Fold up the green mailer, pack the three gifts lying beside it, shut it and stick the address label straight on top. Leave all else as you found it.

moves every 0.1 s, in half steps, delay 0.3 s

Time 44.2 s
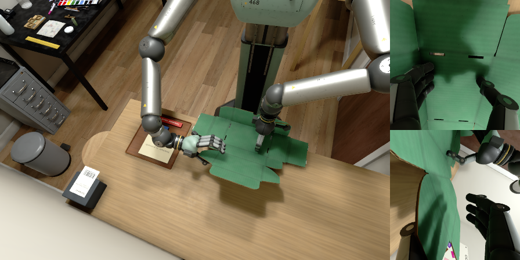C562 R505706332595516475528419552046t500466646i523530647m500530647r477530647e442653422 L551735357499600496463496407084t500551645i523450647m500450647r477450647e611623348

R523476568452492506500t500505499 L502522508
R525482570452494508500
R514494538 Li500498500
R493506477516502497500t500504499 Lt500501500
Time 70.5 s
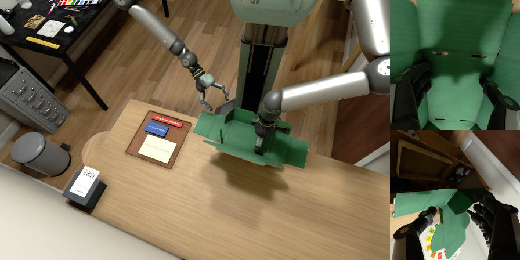C562 R507721402552557436584453527072t500454645i523544647m500544646r477544646e417632474 L552736359501600500462501407096t500558645i523444646m500444646r477444646e613626349

R502496501504508493500
R502500499 Lt500501500i500499500
Lt500501501
hold
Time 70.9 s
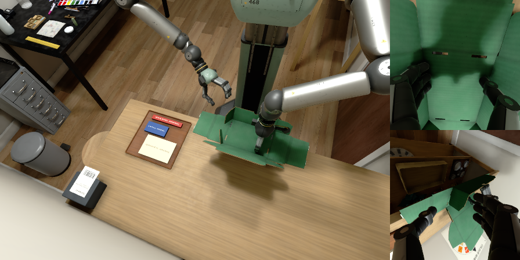C562 R509718404548556433577437503072t500454645i523544647m500544646r477544646e417632475 L552736359500600501462501407096t500558645i523442646m500444646r477444646e614626349

Li500500501
R499510509501508491500t500504500i500496500m500496500r500496500
R492528523503524474500t500507500i500493500m500493500r500493500 Li500501501r500500501
R486540536505536461500t500510500i500490500m500490500r500490500 Lt500501500m500499501
R485544540506540456500t500512500i500489500m500489500r500489500 Lt500501500
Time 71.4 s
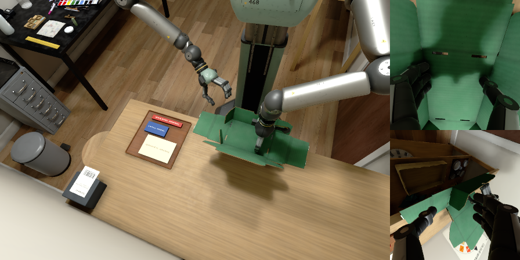C562 R508718404549555432577436502072t500454645i523544647m500544646r477544646e418633475 L552736359500600501462501407096t500558645i523442646m500444646r477444646e614626349

R485544540506540456500t500503500i500499500m500499500r500499500 Lt500501500i500502501
R486544538506540456500t500511498i500495499m500495499r500495499 Lt500499500
R485544532504538459500t500502500i500498500m500498500r500498500 Lt500499500i500502500
R485542526502534464500t500504500i500495500m500495500r500495500 Lr500499500
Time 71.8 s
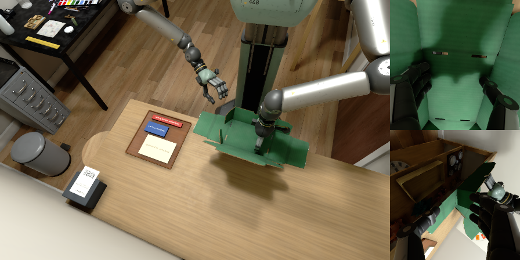C562 R505726411545545423553417482052t500464645i523533647m500534646r477533646e422643476 L552736359500600501462501407096t500558645i523442647m500445647r477444647e614626349

R478554511494530468500t500505499i500497500m500497500r500498500 Li500503500
R465574488484526474500t500514497i500493499m500493499r500494499e566586526
R465570467480520483500t500500501i500499500m500499500r500499500e568578525 Li500503500
R475546451487512491500r500500501 Li500504500
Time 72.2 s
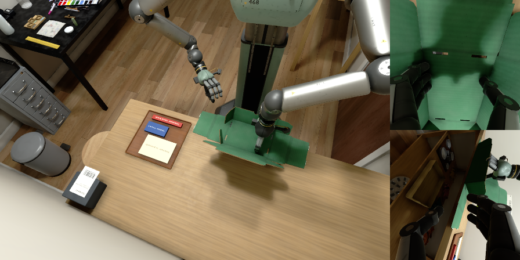C562 R501736417535534413520406471045t500468645i523530646m500531646r477530646e430658479 L552736359500600501462501407096t500558645i523442646m500444647r477444647e614626349

R486518440491506497500m500502501
R490496438
R491476449 Li500502501
R485456459t500499500 Lm500498500
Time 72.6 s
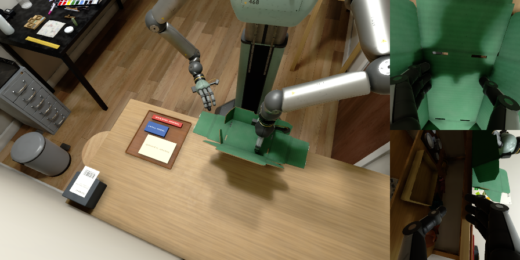C562 R494748409527519406505402482039t500471645i523528646m500528646r477529646e441670480 L552736359500600501462501407096t500558645i523444646m500444647r477444647e614626349

R493442469502496501500
R501432477507492502500 Lm500498501
R512430484509490503500 Lt500497501r500497500
R518430484509488503500r500502500 Lm500497501r500496500
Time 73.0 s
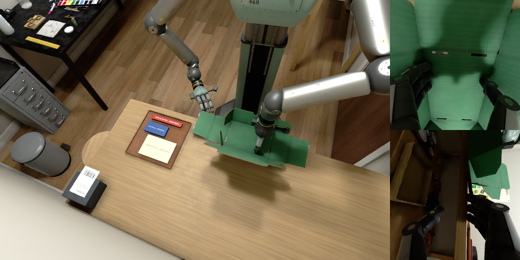C562 R491742399527518405505402483042t500469645i523528646m500529647r477528647e435664478 L552736359500600501464501407096t500559645i523444646m500445647r477446647e613626349

R529436485509484503500e462440491 Lr500496500
R536440483509482503500 Lt500496501m500496500
R542444479509482503500 Li500501501r500496500
R547450475510480505500m500503501 Lm500495500
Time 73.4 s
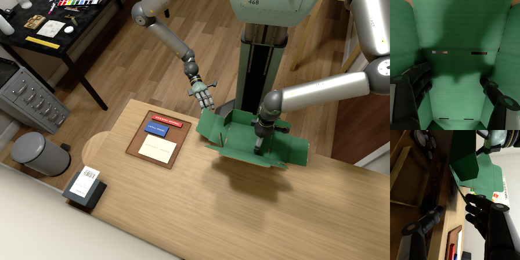C562 R494727396534524409509403477040t500469645i523528646m500527646r477529647e425651477 L551736359500600501464501407096t500559645i523445647m500446647r477445647e613626349

R551456474510478505500m500504501 Lt500495501
R555460475512478507500 Li500501501
R544472480510484505500 Lm500495500
R524486490505492503500m500504501 Lr500497499
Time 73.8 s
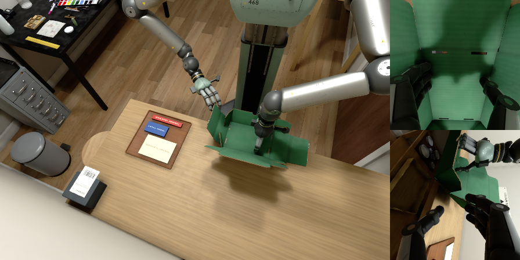C562 R503717391545532416515405472040t500469645i523528646m500527646r477529647e421642475 L551736359500600501464501407096t500559645i523444647m500445647r477444647e613626349

Rm500503500 Lt500495500m500495500
R502498501500498500500m500503500
hold
Lt500494501m500495500r500498500
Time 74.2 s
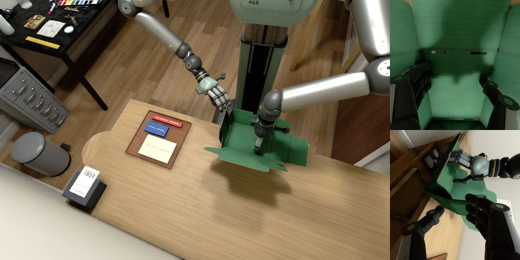C562 R510712388551538423521407469042t500469645i523528646m500529647r477529647e420640473 L551736359500600500463500407096t500559645i523444647m500445647r477443647e613626349

R501500496500488500500 L511524509r500499500
R496500493501464502500m500501500 L511526509
R489498491502448501500
R487498491502444501500
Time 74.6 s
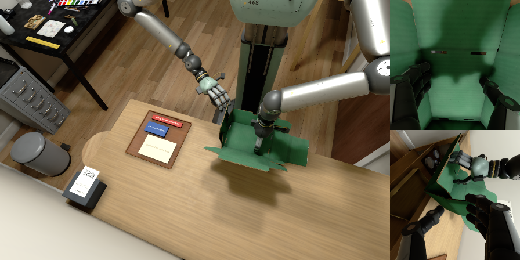C562 R510712389553537424521407469044t500469645i523528646m500530647r477529647e420639473 L551736359500600500463500407096t500558644i523444647m500444647r477443646e613626349

R489498491503448503500m500500501 Lm500494500
R491498490505454503500e497486455 Lr500499500
R494494479506466505500m500499500e499490450 Lt500493502r500501500
R498490461504480507500
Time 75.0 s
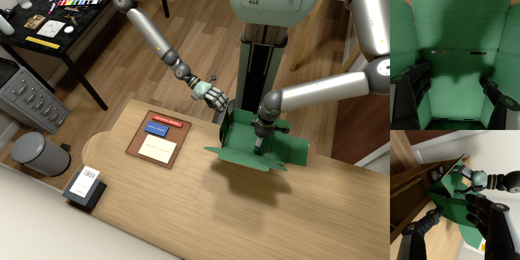C562 R509712387576539447532408479044t500469645i523528646m500530647r477529647e417633468 L551736359500600500463500407096t500558644i523444647m500444647r477443646e613626349

R512490457505498511500 L511526509i500503501
R526490461504514513500
R540494467508522520500
R548500471516520533500i500501501
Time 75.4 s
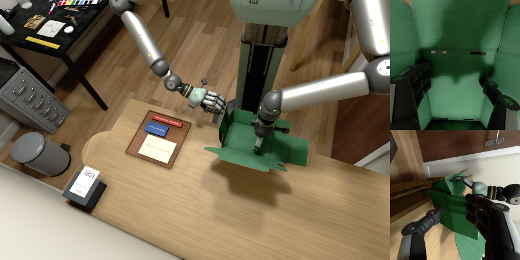C562 R508711383584543466540410483042t500469645i523528646m500529647r477529647e417631460 L551736359500600501463501407095t500557645i523444647m500445647r477444646e613626349

R538502474516516533500i500501501 Lt500496500m500493499r500497500
R516502478508510520500i500501501 Lm500492499r500495500
Ri500502501 Li500501500
Lr500494499
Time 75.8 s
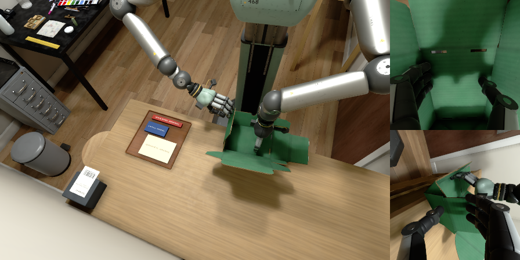C562 R516711379571560463552420471043t500469645i523528646m500529647r477529647e419633452 L551736359500600501464501407093t500557646i523445647m500445647r477447647e613626349

R496500487 Lt500497500r500493499
hold
R497500490 Li500501501r500492500
R494498502 Lm500493499r500491500
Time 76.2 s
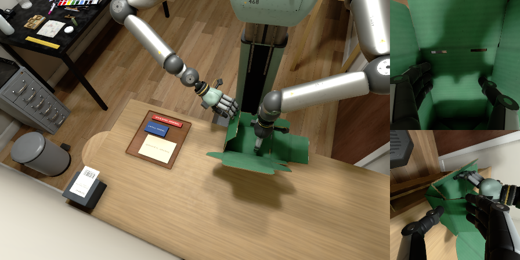C562 R517711378567564463556423469043t500469645i523529646m500529647r477529647e419633451 L551736359500600501465501407094t500556645i523445646m500444647r477447647e613626349

R476498511498510499500i500502502
R455498522496514495500 Lt500498501i500501501r500491499
R435504528493522492500i500501501 Lt500499501r500490499
R426512531493532490500
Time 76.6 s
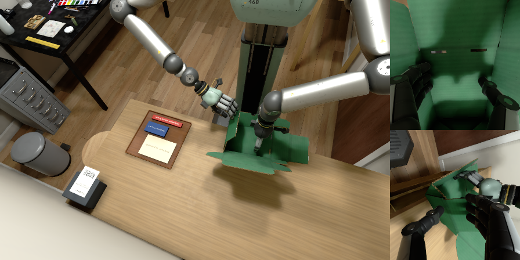C562 R516710379567564462556423468043t500469645i523529647m500529647r477529647e418632455 L551736359500600501464501407095t500556645i523444646m500444646r477447647e613626349

R421522530491542490500i500500499 Lr500490499
R421532530491550492500i500499499 Lt500500501r500489499
R440530523493542496500
R469514509496522499500m500501500 Lt500501500m500494500r500488499
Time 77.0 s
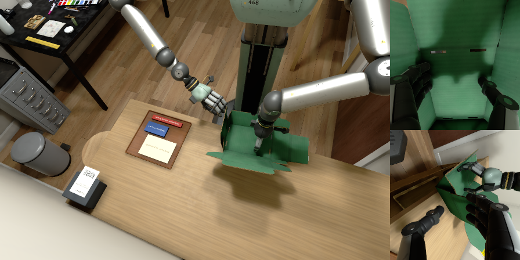C562 R501712384562558447544418463043t500469645i523530648m500529647r477529647e416627472 L551736359500600501464501407095t500556645i523444646m500443646r477446647e613626349

R493500498 Li500501502
Rm500504501 Lt500501500m500494500r500487499
Lt500502500
R501496504i500498499m500505501 Lr500487498
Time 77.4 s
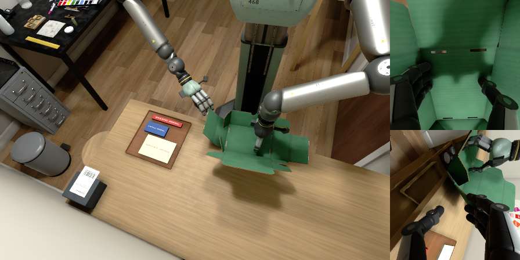C562 R491717388550553432532415457039t500469645i523530647m500526646r477529647e417627478 L551736359500600501464500407095t500556646i523444646m500444646r477446647e613626349

R502496520m500506501 L514528510m500495499r500486498
R498502534m500506501 L511528509t500503500
R484510536501502498500m500502500 Lr500485498
R476516524508506493500m500499500 L511528507i500502501
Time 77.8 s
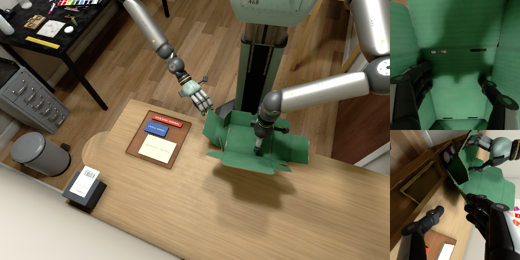C562 R490717389550553431532415457041t500469645i523531647m500527646r477529647e417626479 L551736359500600501464501407095t500556645i523444647m500444647r477446647e613626349

R481518512521514485500i500500501 Lt500504499r500485497
R492516502527518479500m500498500 L509528508t500505499i500502500r500485497
R502512499527520479500 L509528508r500485497
R508508498527520479500 L509526508m500497499r500485497
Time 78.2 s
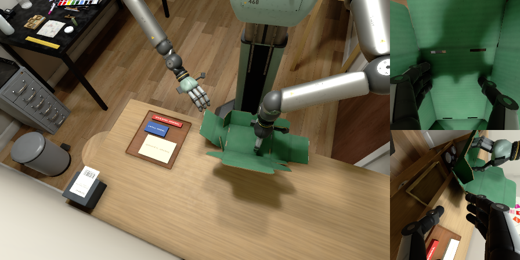C562 R486719395550554432527416453044t500469645i523529646m500531647r477529647e417624482 L551736359500600501464501407095t500555645i523443647m500443647r477445647e613626349

R511506496530522476500 L509526508t500506500i500504501
R512508498534524473500 L508526506m500498499
R512508498535526472500e499504482 L506526506i500505501m500499500
R511508495535526472500e498504480 L506526506
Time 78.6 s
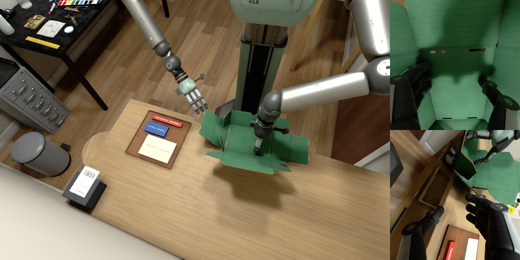C562 R486722395550560437505425434043t500469645i523529647m500529647r477529647e416625481 L551736358500600501464501407097t500556645i523442646m500442646r477444646e613626349

R513508494535524472500e499506482 L506526505t500505500m500500501
R511508496527518479500e500506485 Li500506502m500501501
R506502498514510490500 Li500507502r500486498
Li500508502m500503501
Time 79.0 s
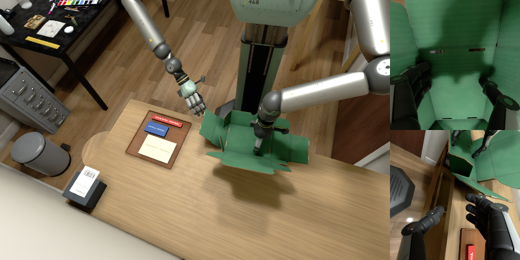C562 R489724395552565444477447418042t500469645i523529647m500529647r477529647e416626477 L551736358500600501464501407098t500557645i523442646m500441646r477444646e613626349

L506526506t500500501i500505501r500498500
Lt500495501m500504501r500503501
Rt500497500i500503500m500503500r500502500 L506516506t500496501r500501501
R502500499t500494500i500507500m500506500r500506500 L507498504499502502500t500500501i500501501m500500501r500498501
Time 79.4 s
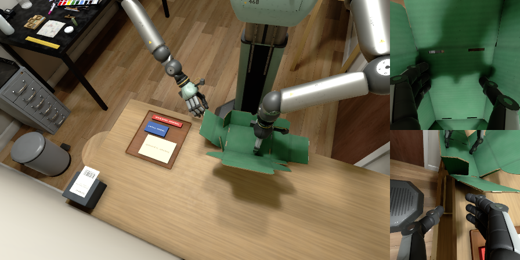C562 R490725395553566447468457415042t500469645i523529647m500529647r477529647e416626476 L551736358500600501463501407099t500558645i523441646m500441646r477444646e612626349

Rt500491500i500510500m500509500r500509500 L519480500501500510500t500504500i500496500m500497500r500494500
R505498503t500489500i500511500m500511500r500511500 L535466491505494522500t500507500i500494500m500495500r500493500
R507498504502500499500t500490500i500510500m500510500r500510500 L554462486509490531500t500506499
L566468482512486540500e668486536
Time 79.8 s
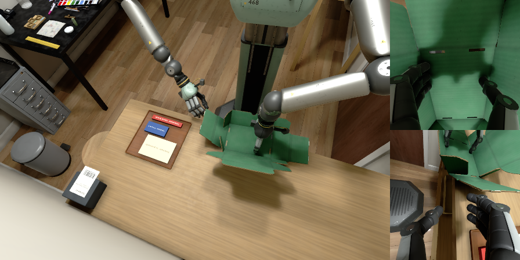C562 R489725394553566447468457415052t500465645i523534647m500534647r477534647e416626476 L552734358498600501463501407099t500558646i523442647m500441647r477442647e616625349

L568472475513482548500e673490558
L561474467509482551500e659500575
L547476463505482551500
R501502502502500499500 L536480460503482549500
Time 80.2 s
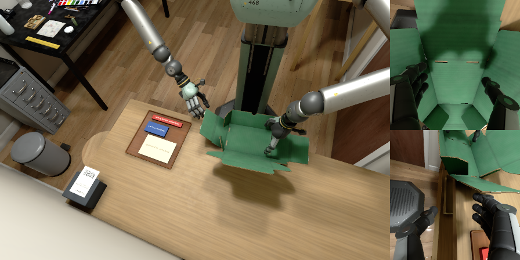C562 R490725394554566447468458415070t500456645i523544647m500543647r477543647e416626476 L564727354469595507473499404108t500564645i523437647m500438647r477438647e650622356

L528482456500480548500
L524484455498480549500
L515490460499482544500
R502500501502500499500 L500500466498486536500
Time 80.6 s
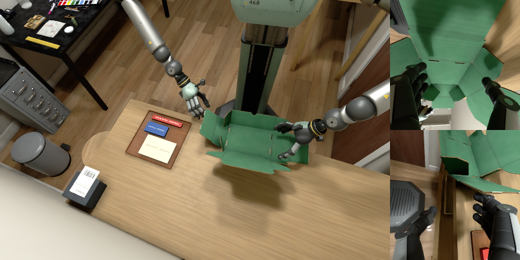C562 R490725395554566448468459415071t500455645i523544647m500544647r477544647e416626476 L571722345437577503488494401109t500564645i523437647m500438647r477438647e673624372

L477516478499490523500
L455530489
L451536496499498502500
L465536500
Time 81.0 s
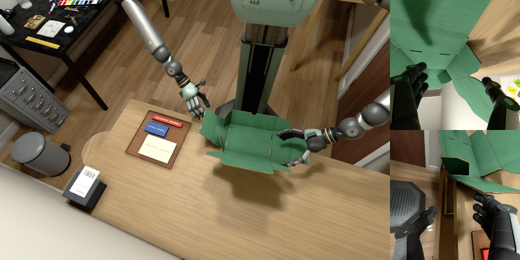C562 R491725395554567449468460414071t500455645i523544647m500544647r477544647e416626476 L572721338420559495500492400109t500564645i523437647m500438647r477438647e677628377

R501500504502500499500 L480534502
R503500503 L488532502e472518483
L492524500e479512487
hold
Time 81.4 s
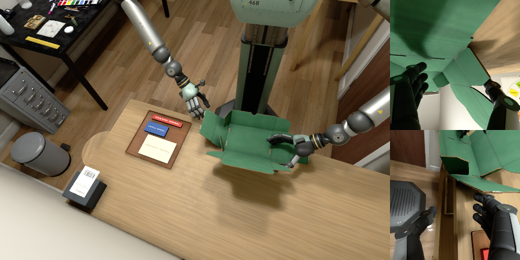C562 R490726395554567449468461414071t500455645i523544647m500544647r477544647e416626476 L562730337418557494501491400109t500564645i523437647m500438647r477438647e669636372

hold
Li500502501
hold
hold
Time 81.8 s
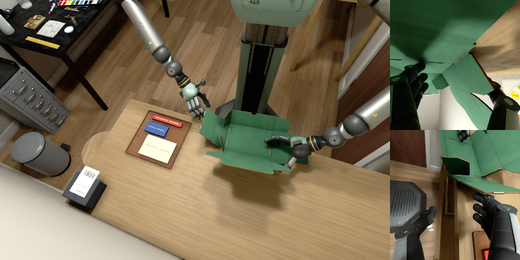C562 R491726395554567449468461414071t500455645i523544647m500544647r477544647e416626475 L561731336418557495501493400109t500564645i523436646m500438647r477438647e667637370

Li500503502
hold
R499498502 Li500504502
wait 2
Li500504502
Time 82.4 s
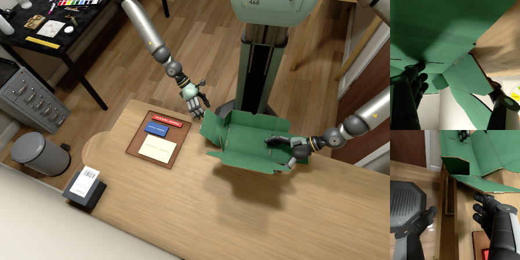C562 R490726395554567449468461414071t500455645i523544647m500544647r477544647e416626476 L561731336418557496501494400109t500564645i523436646m500438647r477438647e667637370

R504498501498502501500
R516492499490502503500 L501516504i500505502
R531484499483500507500 L502518506
R541474496485500507500 L502520506
R546468492490500503500
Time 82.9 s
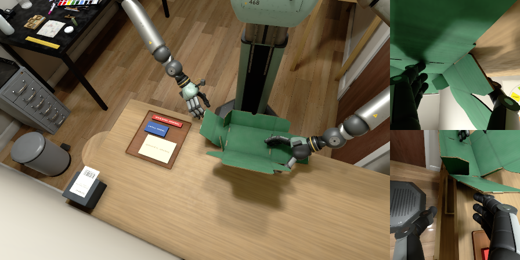C562 R492725395553566447468458415071t500455645i523544647m500544647r477544647e416627476 L561731336418557496501494400109t500564645i523435646m500438647r477438647e666637370

R548468487 Li500506502
R550470487498500501500i500500499
R533480492
hold
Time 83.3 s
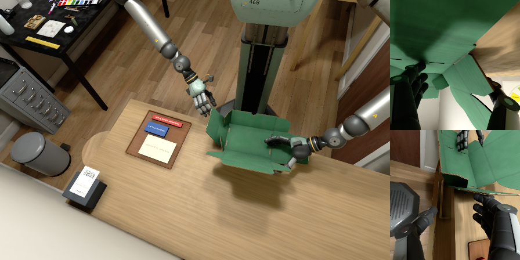C562 R501719393551563442469451419071t500455645i523544647m500544647r477544647e417629475 L561731336418557497501495400109t500564645i523436646m500438647r477438647e666637370

Li500507502
L500518506
Lt500495501
Lt500486503i500504501
Lt500486503
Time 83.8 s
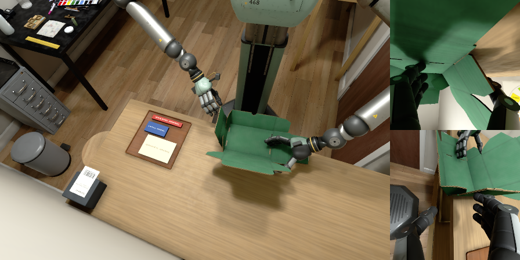C562 R505716392551563442469450419071t500455645i523544646m500544647r477544647e417630473 L561731336418557497501495400109t500564645i523436646m500438647r477438647e666637370

Lt500486502
Lt500485502
Lt500485501
Lt500485500i500503501
Lt500486500
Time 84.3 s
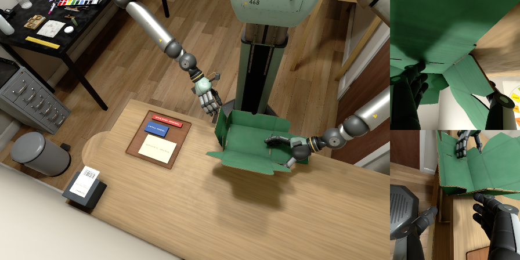C562 R505716392551563442469450419071t500455645i523544646m500544647r477544647e417630473 L561731336418557497501495400095t500550647i523436646m500438647r477438647e666637370

Lt500486499
Ri500501501 Lt500486499
Lt500486498
Lt500486497i500502501
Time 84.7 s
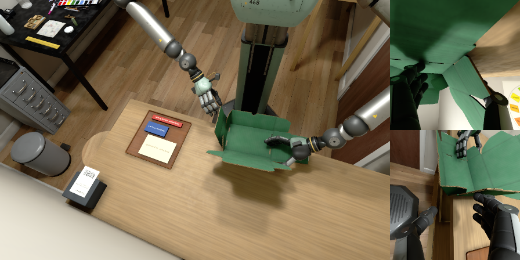C562 R505716392551563442469450419071t500455645i523544646m500544647r477544647e417630473 L561731336418557496501495400079t500535648i523435645m500438647r477438647e666637370

Lt500485496
hold
hold
hold
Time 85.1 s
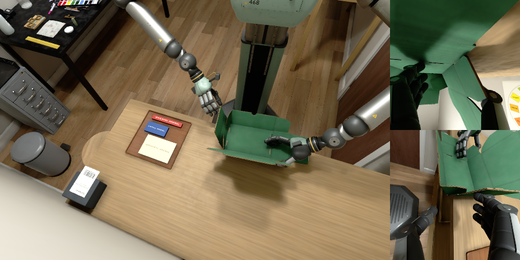C562 R505716392551563442469450419071t500455645i523544647m500544647r477544647e417630473 L561731336418557496501495400065t500520646i523435645m500438647r477438647e666637370

hold
Ri500500499
hold
Ri500499499
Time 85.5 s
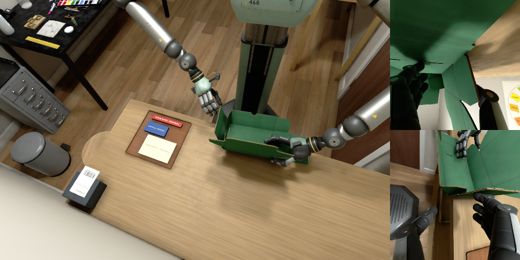C562 R505716392551563442469450419071t500455645i523544647m500544647r477544647e417630473 L561731336418557496501495400058t500513645i523434645m500438647r477438647e666637370

hold
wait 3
R519494494
R538490486
R543490485i500500501e505522463
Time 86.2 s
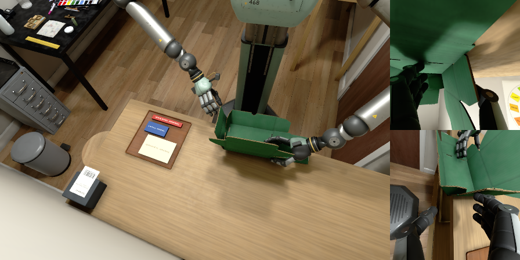C562 R505716392551563442469450419071t500455645i523544646m500544647r477544647e417630473 L561731336418557496501495400057t500513644i523434645m500438647r477438647e666637370

R542494487i500501501
R541500490
R539504492
R524502495
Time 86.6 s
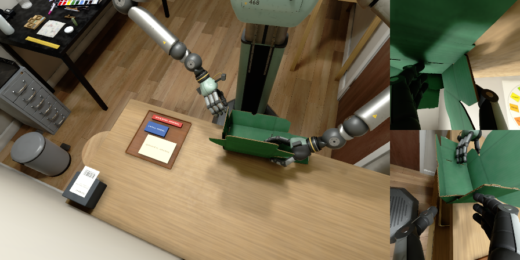C562 R513715389551563442469450419071t500455645i523543647m500544647r477544647e418635467 L561731336418557496501495400057t500513644i523434645m500438647r477438647e666637370

hold
hold
R501500502
Lt500490497
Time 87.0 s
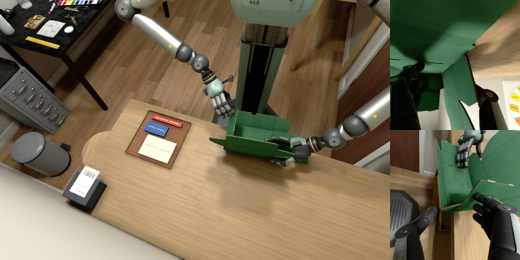C562 R518715388551563442469451419071t500455645i523544647m500544647r477544647e419639463 L561731336418557496501495400057t500513644i523434645m500438647r477438647e666637370

Lt500485492
Lt500485492i500502501
hold
hold
hold
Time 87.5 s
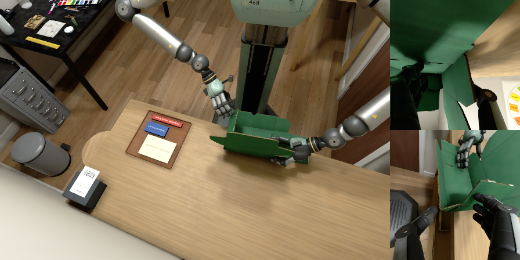C562 R518715388551563442469451419071t500455645i523544647m500544647r477544647e419639463 L561731335418557496501494400051t500507642i523433644m500438647r477438647e666637370

hold
hold
Ri500499500
hold
